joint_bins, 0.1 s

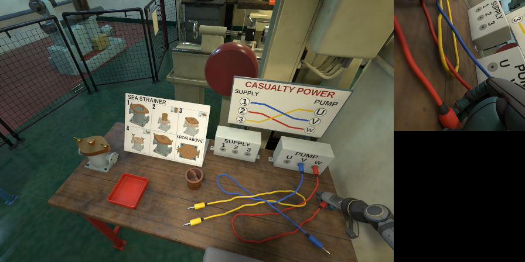R joints 94 83 65 96 -43 30 -87, 469 -246 14, 30 -17 -94, 65 76 7, 17, tips 13 20 105, 17 50 106, 4 51 106. Torso joints 578. Base. Camera 19 177 754, 70 17 -70, 24 -97 0

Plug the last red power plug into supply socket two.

129 124 130 130 129 130 130 2 129 134 126 128 125 127 128 126 127 128 128 128 128
